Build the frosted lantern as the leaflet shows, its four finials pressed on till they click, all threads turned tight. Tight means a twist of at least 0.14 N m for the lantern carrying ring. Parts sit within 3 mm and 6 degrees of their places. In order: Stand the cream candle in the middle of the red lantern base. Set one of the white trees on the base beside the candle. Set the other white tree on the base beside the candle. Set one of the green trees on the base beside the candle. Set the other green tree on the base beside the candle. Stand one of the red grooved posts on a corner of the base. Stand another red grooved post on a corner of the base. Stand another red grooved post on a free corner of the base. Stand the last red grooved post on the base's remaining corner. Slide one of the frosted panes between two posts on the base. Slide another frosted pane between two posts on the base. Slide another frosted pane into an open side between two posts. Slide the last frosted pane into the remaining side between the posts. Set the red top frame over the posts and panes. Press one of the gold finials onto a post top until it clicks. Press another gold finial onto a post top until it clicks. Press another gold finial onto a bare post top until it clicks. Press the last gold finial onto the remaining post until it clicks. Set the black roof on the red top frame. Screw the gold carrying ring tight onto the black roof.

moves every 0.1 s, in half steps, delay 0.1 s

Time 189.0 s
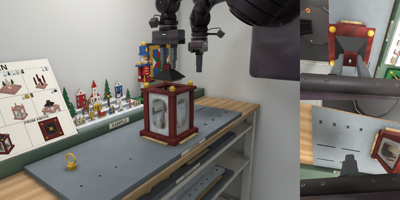C515 R552539517500600500458500409000e623449525 L517529474500600500423500564029e502437403

hold
L501510498500502500500
L501522498
L501524498500502500500
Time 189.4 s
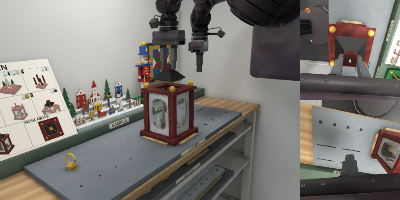C515 R552539517500600500458500409000e623449525 L517531474500600500424500564029e501438404

L501520498
L503516497
L503514497
L501512498
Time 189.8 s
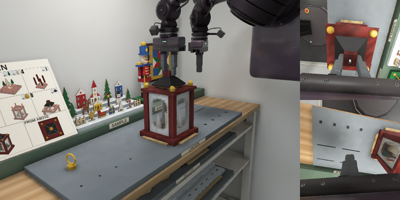C515 R552539517500600500458500409000e623449525 L517535474500600500424500565029e500440405

L499512498
hold
L501502496
hold
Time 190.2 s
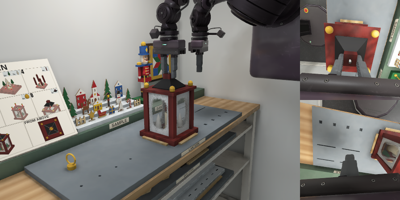C515 R552539517500600500458500409000e623449525 L517537474500600500424500565029e500441406

hold
L501502496500500500523
hold
hold
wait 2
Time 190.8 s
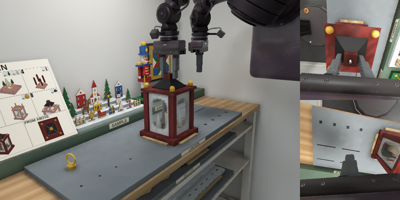C515 R552539517500600500458500409000e623449525 L517537474500600500424500565052e500441406

hold
L499494498
L499476498e510486497
L499454496500500500492
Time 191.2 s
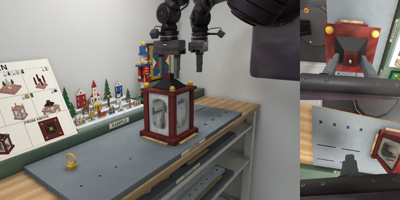C515 R552539517500600500458500409000e623449525 L517535475500600500424500565052e501440405

L498438492500502500500
L492436488500504500500
L471460475500508500500
L450494459500516500500
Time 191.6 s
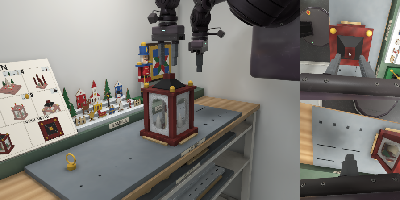C515 R552539517500600500458500409000e623449525 L514524472500600500426500568044e502434400

L433524445500522500500e475502453
L424542437500524500500e470510451
L422552436500524500500e469518453
L421554434500526500500e463532453
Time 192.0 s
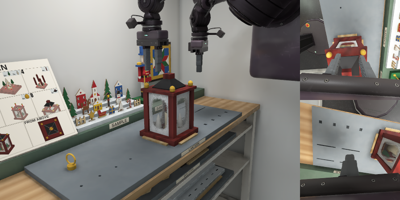C515 R552539516500600500458500409000e623449525 L498532460500600500439500579044e496436388

L421552434500526500500e455546449
L421552434500526500500e455558449
L419554435500526500500e459560450
L419554435500526500500e469554453
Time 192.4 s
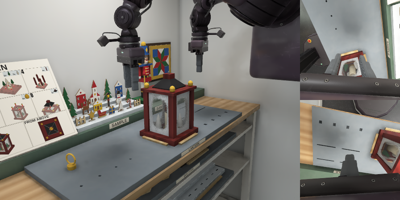C515 R552539516500600500458500409000e623449525 L480544446501600500456500590044e486448376

L421552434501526502500e476550457
L422552436501526502500e481550458
L422552436500528500500e484550463
L422554436500528500500e486552469
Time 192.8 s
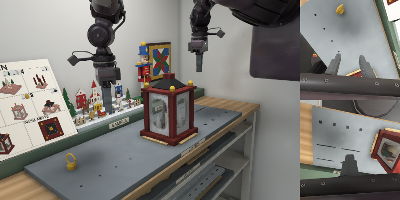C515 R552539516500600500458500409000e623449525 L463556431501600500476500597044e482458365

L422552436501526502500e489550476
L424552437501526502500e491550478
L435554447501522502500e492550488
L449556457501518502500e493546498
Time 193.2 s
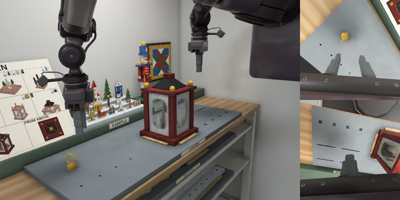C515 R552539516500600500458500409000e623449525 L446569418501600500494500600044e480469359

L469550474500512500500e494536508
L488540489e495532510
L500522500
hold
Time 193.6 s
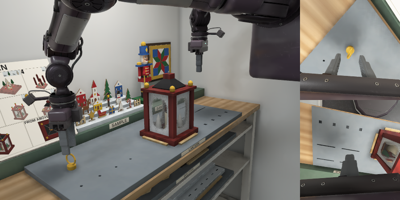C515 R552539516500600500458500409000e623449525 L441578414501600500499500600044e479476359

hold
hold
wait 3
L502498501
hold
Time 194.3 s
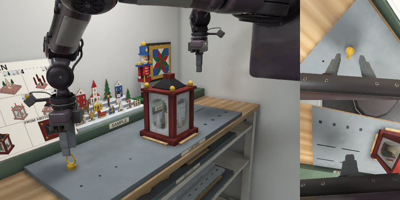C515 R552539516500600500458500409000e623449525 L441578415501600500499500600044e479476359

L504498501
hold
hold
L501514498
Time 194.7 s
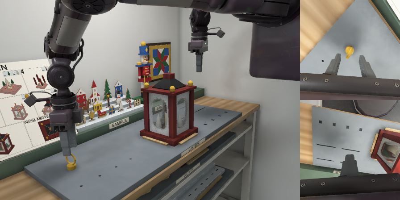C515 R552539516500600500458500409000e623449525 L442578415501600500499500600044e479476359

L499532498
L499542498
L502546499
L502540499
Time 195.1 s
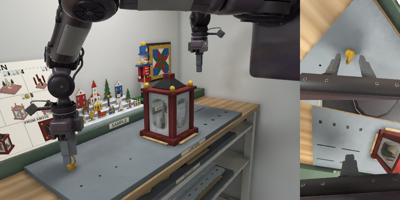C515 R552539516500600500458500409000e623449525 L441587415501600500499500600044e479480362

L502528499501502502460
L502514499501500502460
L504504499500500500460
hold
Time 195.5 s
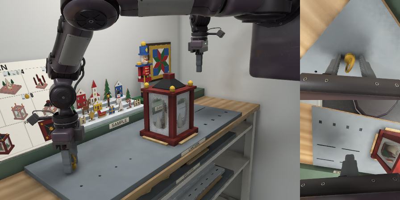C515 R552539516500600500458500409000e623449525 L441591415500600500499500600040e478482363

L502496499500500500460
hold
L502494499
L502476499
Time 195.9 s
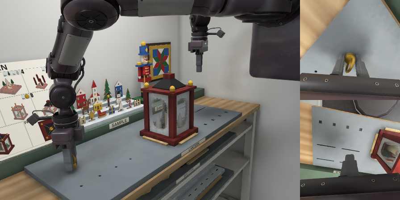C515 R552539516500600500458500409000e623449525 L441591415500600500499500600025e478482363

L504452501
L516432510500494500500
L532420522500486500500
L551422537500476500500e502472499
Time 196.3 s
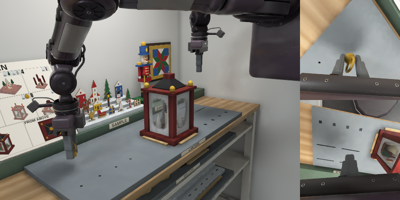C515 R552539516500600500458500409000e623449525 L444577417500600501494499600025e479477359

L568430550500468500500e500474515
L576436558498464501500e499478523
L579436559500464500500e500466535
L578436558499464498500e503456543
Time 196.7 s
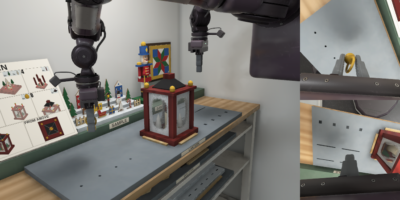C515 R552539516500600500458500409000e623449525 L460563429499600501469499595025e479470362

L576436558499464498500e506450546
L576438558500464500500e510448551
L576436556500462500500e516442552
L578436556500462500500e519446555
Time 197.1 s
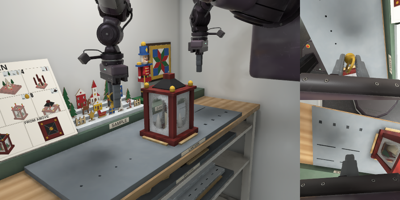C515 R552539516500600500458500409000e623449525 L476549443500600500444500583025e482458372

L578438558502464499500e524446557
L576438558502464499500e530446558
L576438556499462498500e535448558
L576438556499462498500e541446559
